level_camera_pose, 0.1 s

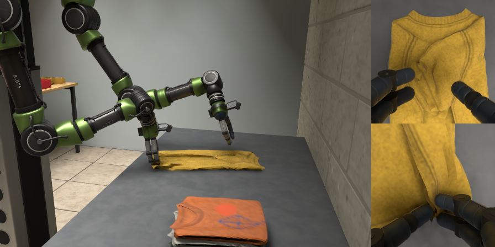R -109 443 1106, 17 97 -17, -6 -16 -99, 2, tips 0 -9 143, 12 10 145, -12 10 145. L 174 374 1173, 34 94 -6, -17 0 -99, 39, tips 0 29 145, 12 -28 147, -12 -27 147. Base. Camera 1268, 0 26 97, 100 -1 0
R473611527517597483494484401002t500500500i500500500m500500500 L543594543534594494483500401039t500500500i500500500m500500500 B500500500

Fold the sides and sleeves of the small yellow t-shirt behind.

R473611527517597483494484401000t500505499i500495500m500495499 L544594543
